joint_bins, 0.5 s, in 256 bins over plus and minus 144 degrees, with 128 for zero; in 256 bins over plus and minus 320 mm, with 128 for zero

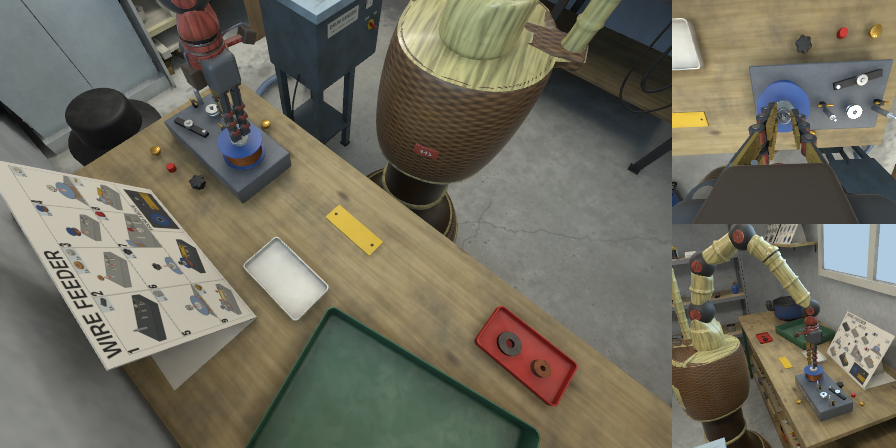R joints 47 16 38 92 0 34 -28, 399 -391 916, 0 0 -100, -32 -95 0, 21. Torso joints 268. Camera 748 3 1438, -40 -17 -90, -43 90 2

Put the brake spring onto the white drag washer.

128 129 128 128 128 127 128 66 128
